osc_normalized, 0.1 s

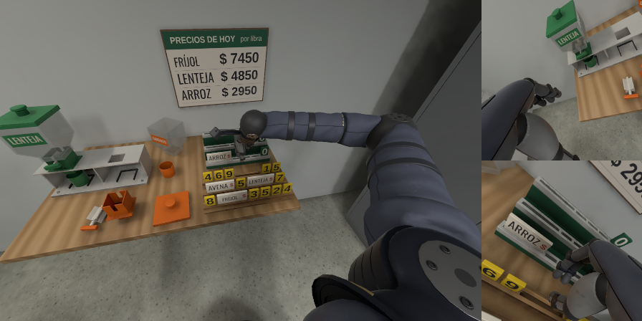R 566 -309 918, 0 -2 -100, 94 -34 1, 17, tips 15 31 124, 23 63 126, 6 63 125, -10 40 66, -21 39 59. L 498 354 1146, 0 0 -100, -100 0 0, 96, tips 15 12 123, 21 -106 124, 4 -106 125, -13 -107 122, -28 -104 102. Base. Head -31 41. Camera 123 -44 1345, 65 -39 -65, -51 -86 0

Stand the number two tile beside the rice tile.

[-0.143, -0.056, -0.003, 0.006, -0.001, 0.000, 0.64, 0.000, 0.000, 0.000, 0.000, 0.000, 0.000, 0.000, 0.000, 0.000, 0.000, 0.000, 0.000, 0.000, 0.000, 0.000, 0.000, 0.000, 0.000, 0.000, 0.000, 0.000, -1.00, 0.000, 0.000, 0.000, 0.000, 0.000, 0.000, 0.000, 0.000, 0.000, 0.000, 0.000, 0.000, 0.000, 0.000, 0.000, 0.000, 0.000, 0.000, 0.000, 0.000]
